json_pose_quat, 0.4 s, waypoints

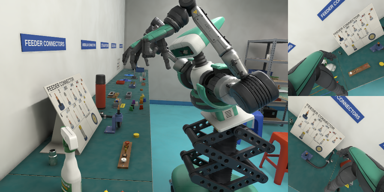R 497 -7 990, 0 0 -100, 100 0 0, 96, tips 15 -12 123, 21 106 124, 4 106 125, -13 107 122, -28 104 102. L 454 356 1015, 0 0 -100, -100 0 0, 96, tips 15 12 123, 24 -105 124, 6 -106 125, -10 -40 68, -22 -39 64. Camera 519 1041 1075, -7 -97 -24, -100 6 5
{"right": {"position": [0.497, -0.007, 0.990], "rotation": [0.000, -0.707, -0.707, 0.000], "gripper": 0.096, "thumb": [0.015, -0.012, 0.123], "index": [0.021, 0.106, 0.124], "middle": [0.004, 0.106, 0.125], "ring": [-0.013, 0.107, 0.122], "little": [-0.028, 0.104, 0.102]}, "left": {"position": [0.454, 0.356, 1.015], "rotation": [0.000, 0.707, -0.707, 0.000], "gripper": 0.096, "thumb": [0.015, 0.012, 0.123], "index": [0.024, -0.105, 0.124], "middle": [0.006, -0.106, 0.125], "ring": [-0.010, -0.040, 0.068], "little": [-0.022, -0.039, 0.064]}}

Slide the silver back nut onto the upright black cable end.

{"right": {"position": [0.496, -0.017, 0.990]}, "left": {"position": [0.461, 0.343, 1.008], "gripper": 0.080, "thumb": [0.015, 0.000, 0.124], "index": [0.024, -0.091, 0.125], "middle": [0.006, -0.094, 0.125], "ring": [-0.010, -0.040, 0.066], "little": [-0.021, -0.039, 0.061]}}
